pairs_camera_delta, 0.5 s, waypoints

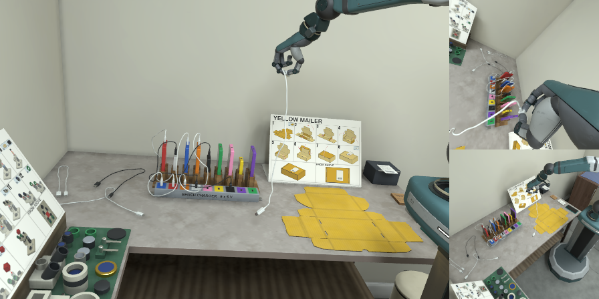R 192 -230 1171, 1 91 40, -78 -25 58, 0, tips 18 35 106, 19 54 108, 6 44 63. Base. Camera 707, 10 -93 -37

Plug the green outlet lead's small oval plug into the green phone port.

position x=+35 y=-7 z=-1 rotation rx=-0.2 ry=+2.5 rz=+0.7 thumb thumb_x=+1 thumb_y=+10 thumb_z=-5 index index_x=+2 index_y=-11 index_z=-8 middle middle_x=+0 middle_y=+0 middle_z=+0 | base forward=-1 left=+0 turn_left=+0.0
